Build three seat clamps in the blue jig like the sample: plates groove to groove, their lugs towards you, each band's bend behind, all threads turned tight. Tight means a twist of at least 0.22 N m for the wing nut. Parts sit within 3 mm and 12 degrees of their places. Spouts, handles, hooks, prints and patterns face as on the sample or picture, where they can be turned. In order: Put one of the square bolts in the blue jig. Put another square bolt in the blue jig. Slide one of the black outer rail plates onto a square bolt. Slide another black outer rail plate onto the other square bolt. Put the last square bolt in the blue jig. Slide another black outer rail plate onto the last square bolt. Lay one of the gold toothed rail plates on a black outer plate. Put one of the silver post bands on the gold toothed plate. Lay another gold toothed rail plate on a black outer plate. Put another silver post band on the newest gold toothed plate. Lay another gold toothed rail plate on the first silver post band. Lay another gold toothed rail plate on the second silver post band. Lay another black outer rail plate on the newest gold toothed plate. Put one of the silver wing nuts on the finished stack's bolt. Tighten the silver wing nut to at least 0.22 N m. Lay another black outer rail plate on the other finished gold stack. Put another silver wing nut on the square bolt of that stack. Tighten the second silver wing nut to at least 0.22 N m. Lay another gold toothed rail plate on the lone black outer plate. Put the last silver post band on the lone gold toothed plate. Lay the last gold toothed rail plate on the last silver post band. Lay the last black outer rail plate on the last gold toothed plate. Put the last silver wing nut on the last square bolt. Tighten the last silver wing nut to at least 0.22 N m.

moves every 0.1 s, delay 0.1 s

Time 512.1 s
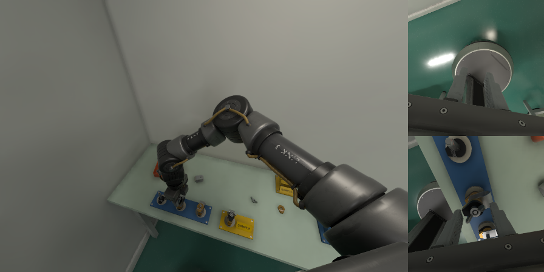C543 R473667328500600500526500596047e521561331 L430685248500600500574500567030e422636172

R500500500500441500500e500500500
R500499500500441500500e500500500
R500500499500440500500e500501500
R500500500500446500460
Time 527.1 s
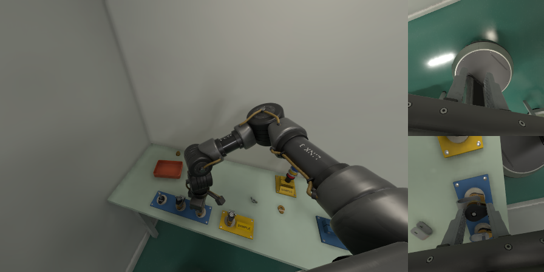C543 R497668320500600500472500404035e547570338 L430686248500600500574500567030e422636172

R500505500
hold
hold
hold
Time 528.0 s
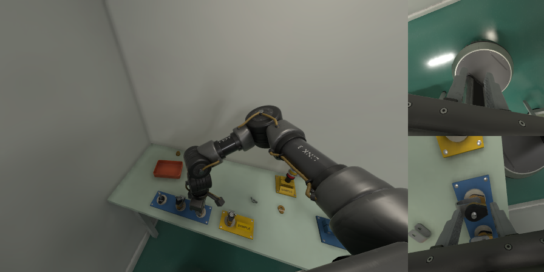C543 R496670320501600500472500404049e546572338 L430686248500600500574500567030e422636172

R502488500
R507477501500501500500
R525476502500503500500
R544482503500504500500e542484506
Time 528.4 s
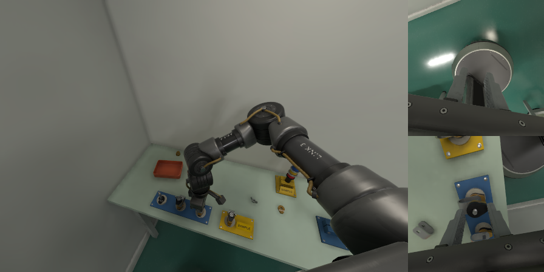C543 R498665320501600500471500404038e548568339 L430686248500600500574500567030e422636172

R557486504500504500500e555486504
R562490504500504500500e562489500
R563492505500505500500e567490495
R563491505500505500500e569489489
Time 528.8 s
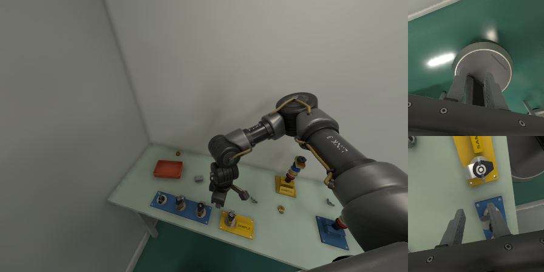C543 R520658322500600500465501406038e570562340 L430686248500600500574500567030e422636172

R562491504499505500500e568488483
R563492504499505500500
R563492505500505500500
R562493504500505499500
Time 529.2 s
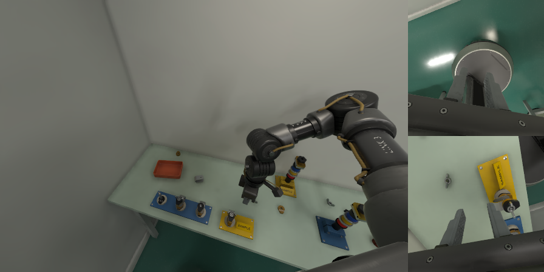C543 R548655324500600500458500409038e602557333 L430686248500600500574500567030e422636172

R563492505500505499500
R562492505500505499500
R562494505500505500500e548494453
R562495505500505500500e542495452
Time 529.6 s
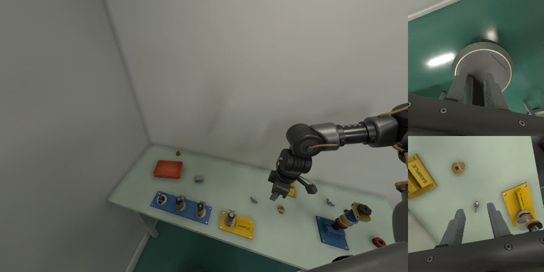C543 R579651326500600500451500413038e634554309 L430686248500600500574500567030e422636172

R563497505500505500500e536500452
R563499505500505499500e530502455
R563500505500505499500
R563500505500504499500
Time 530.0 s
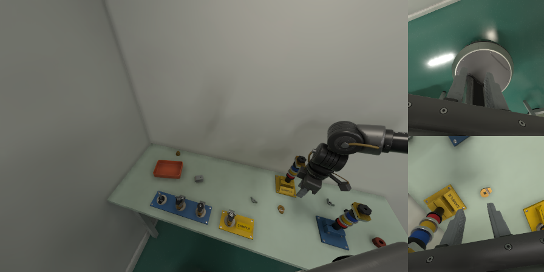C543 R603650328499600500445499417038e645554294 L430686248500600500574500567030e422636172

R562504504501504499500
R560510505501505500500
R558521505500505500500
R552532505500505499500
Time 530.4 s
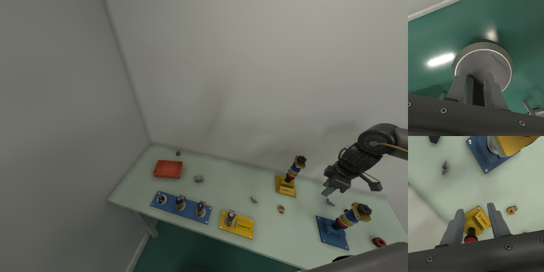C543 R634653331499600500438499421038e652557280 L430686248500600500574500567030e422636172

R542542505500505499500
R533546504500504499500
R522541503501503499500
R511533502501502499500
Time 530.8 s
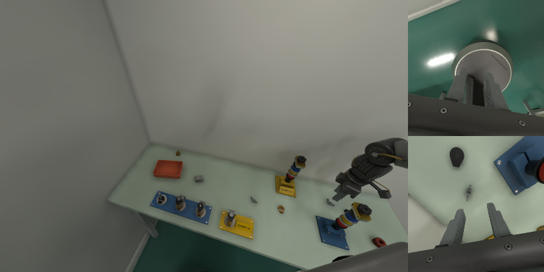C543 R650669332499600499434499425038e649560284 L430686248500600500574500567030e422636172

R503519500
hold
hold
R499500501
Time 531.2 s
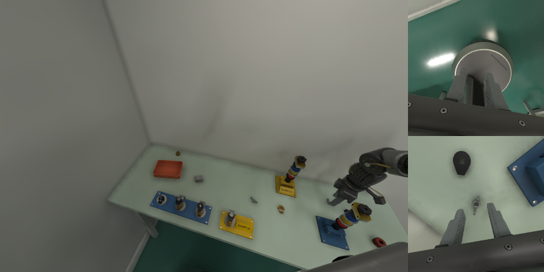C543 R654678332500600500432500426038e647564289 L430686248500600500574500567030e422636172

hold
R499502500
R499511500
R499521501500498500500
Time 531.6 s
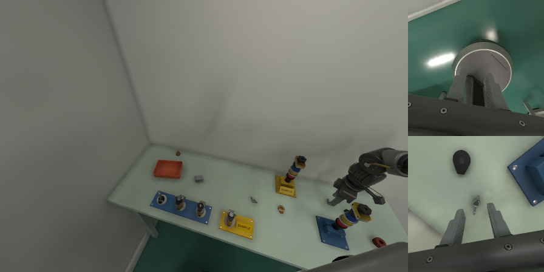C543 R653678332500600500432500426038e647564289 L430686248500600500574500567030e422636172

R500521501
R500515500500500500462
R500508500
R500503500
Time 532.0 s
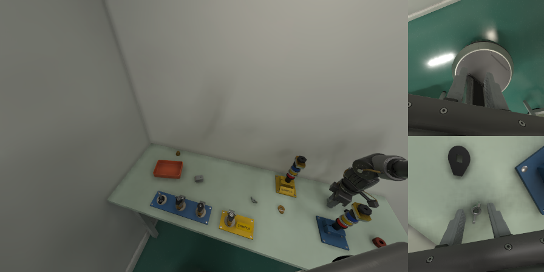C543 R653686332500600500433500425038e644568293 L430686248500600500574500567030e422636171

hold
hold
hold
hold
hold
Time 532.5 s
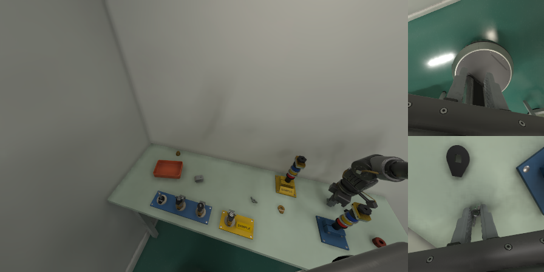C543 R653687333500600500433500426016e644569293 L430686248500600500574500567030e422636172

R496489499500494500500
R488478498500485500500
R470477494500471500500
R452482491500459500500
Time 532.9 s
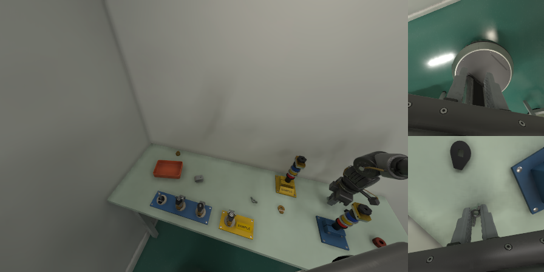C543 R649681332500600500446500416016e646566291 L430686248500600500574500567030e421636172

R441486490500451500500e503495495
R438490490499448500500e498499504
R437492491499448500500
R436492493500448501500
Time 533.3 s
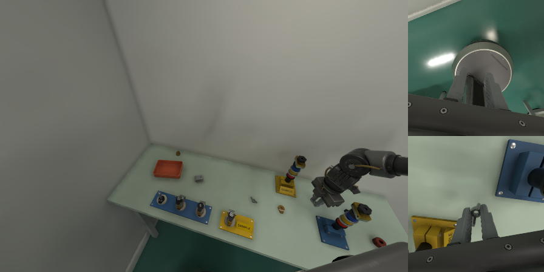C543 R624675328501600500518500402016e647563289 L430686248500600500574500567030e422636172

R435491494500447501500
R436491494499448500500
R435492496499448500500e471502541
R436492497500448500500e463502544
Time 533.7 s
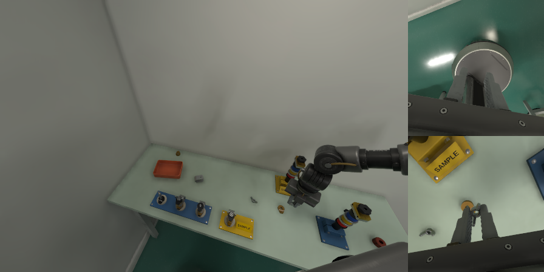C543 R595671325500600500584500445016e640564301 L430686248500600500574500567030e422636172

R436491498500448500500e458501545
R435491497500448500500e450500546
R435491498500448500500
R435491498499448500500
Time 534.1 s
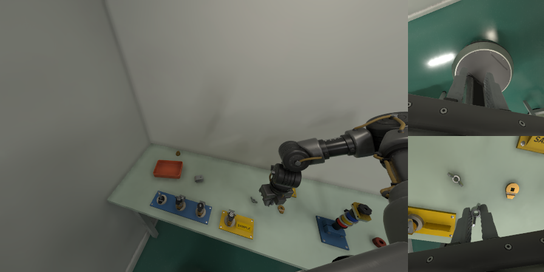C543 R567668323500600501598500522016e621565320 L430686248500600500574500567030e421636172

R436492497499448500500
R437492497500449501500e435495528
R435491497500447501500
R436491498500448500500
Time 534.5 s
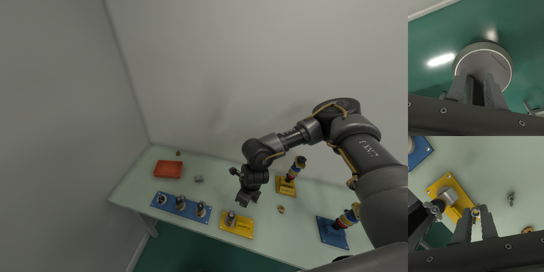C543 R539664322500600500552500585016e593564335 L430686248500600500574500567030e421636172

R435491498500448500500
R437492498500449500500
R438495498500450501500
R446499498500455501500e444494496
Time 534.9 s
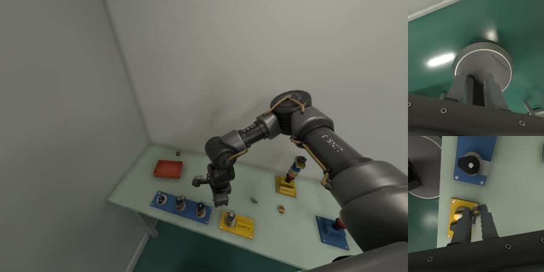C543 R510661321500600500475500597016e563561341 L430686248500600500574500567030e422636172

R464507498500468500500
R480513499500480500500
R493510500500491501500
hold
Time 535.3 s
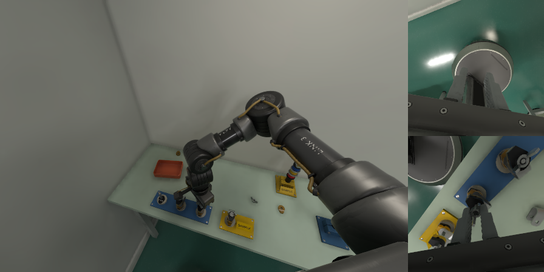C543 R496664321500600500437501578016e545561339 L430686248500600500574500567030e422636172

hold
R500500500500500500500
hold
hold
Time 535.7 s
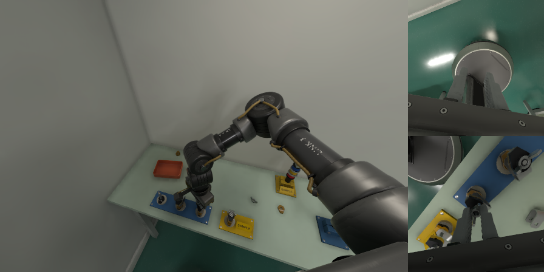C543 R496664321500600500437500577016e545562339 L430686248500600500574500567030e422636172

R501501500
R501502500
R500504500
R500504500
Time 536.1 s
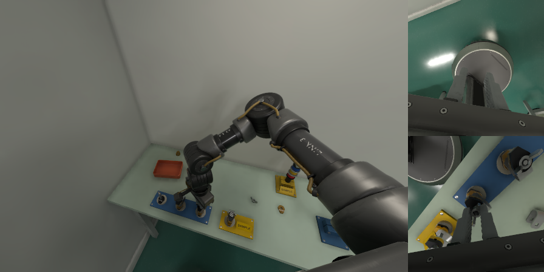C543 R496665321500600500437500577016e544562339 L430685248500600500574500567030e422636172

R500504500
R500503500
hold
hold
R500501499500524500500
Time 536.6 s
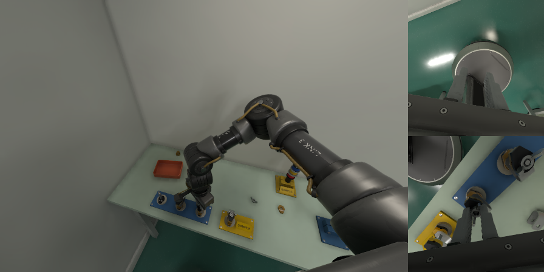C543 R496666321500600500437500577016e544564339 L430686248500600500574500567030e422636172

R500501499500549500500
R500501500500557500500
R500501500500558500500
R500501500500558500500
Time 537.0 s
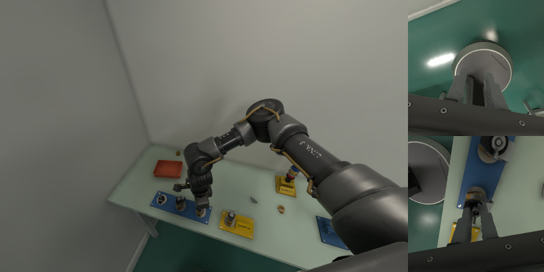C543 R496666321500600500489500599016e546567338 L430686248500600500574500567030e422636172

R500501500500558500500
R500501500500558500500e501505499
R500501500500559500500e499498500
R500501500500559500500
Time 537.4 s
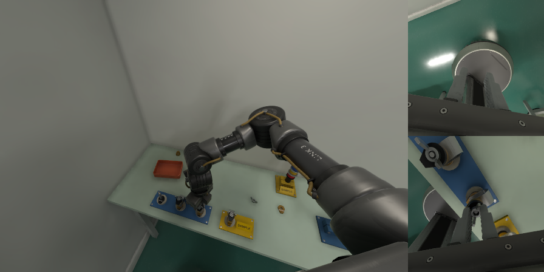C543 R496666321500600500569500572016e548572338 L430686248500600500574500567030e422636172

R500501500500558500500e498499500
R500501500500557500500e498499500
R500501499500558500500e501502500
R500501499500558500500e499499500
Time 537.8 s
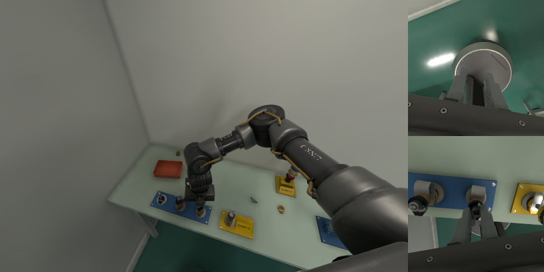C543 R496666321500600500600500492016e548571338 L430686248500600500574500567030e422636172

R500501500500558500500
R500501500500558501500e501500500
R500501500500558501500e499499500
R500501500500558500500e502503500
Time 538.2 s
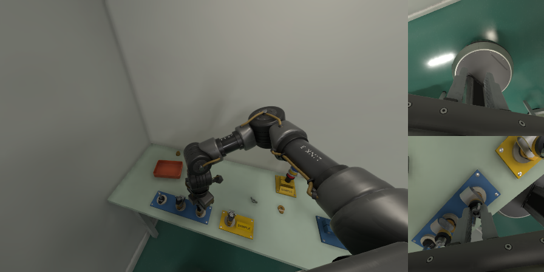C543 R496667321500600500557500418016e548572338 L430686248500600500574500567030e422636172

R500501500500558500500e499500500
R500501500500557500500
R500501499500558500500e501505499
R500501500500558501500e500499500
